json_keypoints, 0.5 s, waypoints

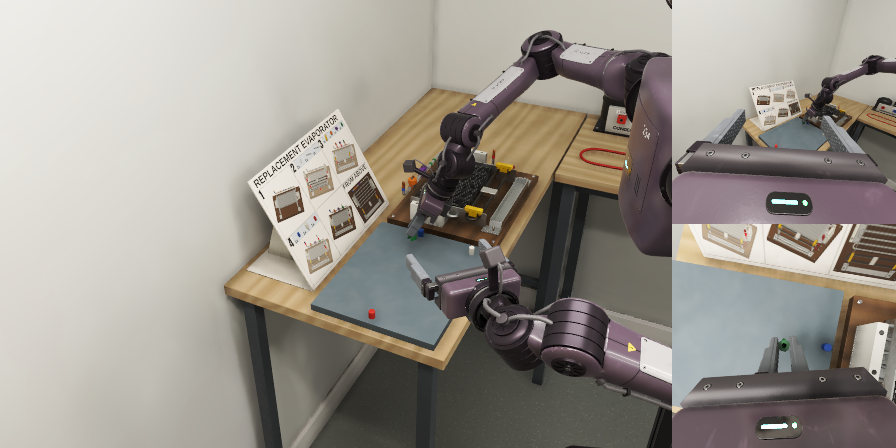R 540 -248 91, 45 -3 -89, -7 -100 0, 15. L 457 275 403, 44 -90 -7, -90 -44 -2, 110. Base. Camera 467 1142 1045, 15 -82 -56, -99 -15 -5
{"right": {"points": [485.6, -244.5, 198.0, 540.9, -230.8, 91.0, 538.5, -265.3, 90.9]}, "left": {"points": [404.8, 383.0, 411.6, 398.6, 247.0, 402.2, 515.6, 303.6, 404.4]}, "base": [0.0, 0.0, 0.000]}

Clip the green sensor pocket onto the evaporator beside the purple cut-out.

{"right": {"points": [472.9, -434.4, 244.0, 524.3, -415.5, 136.8, 527.4, -435.2, 136.7]}, "left": {"points": [404.2, 381.5, 412.0, 398.1, 245.5, 402.4, 515.1, 302.2, 404.8]}, "base": [0.2, 0.0, 0.001]}
